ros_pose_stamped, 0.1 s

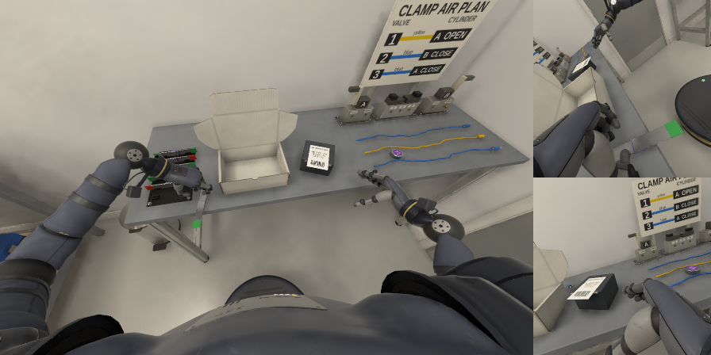R 402 -360 928, 46 68 -57, 88 -44 18, 96, tips 15 -12 123, 21 106 124, 4 106 125, -13 107 122, -28 104 102. L 455 190 902, -5 -1 -100, -2 100 -1, 22, tips 16 -21 106, 17 -73 108, 7 -44 74, -10 -40 66, -21 -39 60. Camera 122 -9 1435, 58 -7 -81, -12 -99 0
right_pose: {position: {x: 0.4022, y: -0.3597, z: 0.9277}, orientation: {x: -0.732, y: -0.498, z: -0.431, w: 0.171}}
right_gripper: {position: 0.0960}
right_thumb: {thumb_x: 0.0149, thumb_y: -0.0120, thumb_z: 0.1231}
right_index: {index_x: 0.0211, index_y: 0.1056, index_z: 0.1242}
right_middle: {middle_x: 0.0039, middle_y: 0.1063, middle_z: 0.1253}
right_ring: {ring_x: -0.0125, ring_y: 0.1067, ring_z: 0.1216}
right_little: {little_x: -0.0281, little_y: 0.1044, little_z: 0.1022}
left_pose: {position: {x: 0.4546, y: 0.1896, z: 0.9024}, orientation: {x: 0.009, y: -1.000, z: 0.004, w: 0.024}}
left_gripper: {position: 0.0220}
left_thumb: {thumb_x: 0.0163, thumb_y: -0.0212, thumb_z: 0.1064}
left_index: {index_x: 0.0165, index_y: -0.0728, index_z: 0.1076}
left_middle: {middle_x: 0.0065, middle_y: -0.0435, middle_z: 0.0744}
left_ring: {ring_x: -0.0099, ring_y: -0.0403, ring_z: 0.0660}
left_little: {little_x: -0.0213, little_y: -0.0390, little_z: 0.0598}

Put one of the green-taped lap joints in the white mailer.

right_pose: {position: {x: 0.4022, y: -0.3598, z: 0.9276}, orientation: {x: -0.733, y: -0.498, z: -0.431, w: 0.170}}
left_pose: {position: {x: 0.4506, y: 0.1923, z: 0.8873}, orientation: {x: -0.043, y: -0.999, z: 0.001, w: 0.006}}
left_gripper: {position: 0.0223}
left_thumb: {thumb_x: 0.0164, thumb_y: -0.0210, thumb_z: 0.1060}
left_index: {index_x: 0.0162, index_y: -0.0729, index_z: 0.1076}
left_middle: {middle_x: 0.0065, middle_y: -0.0436, middle_z: 0.0745}
left_ring: {ring_x: -0.0099, ring_y: -0.0403, ring_z: 0.0652}
left_little: {little_x: -0.0211, little_y: -0.0391, little_z: 0.0600}
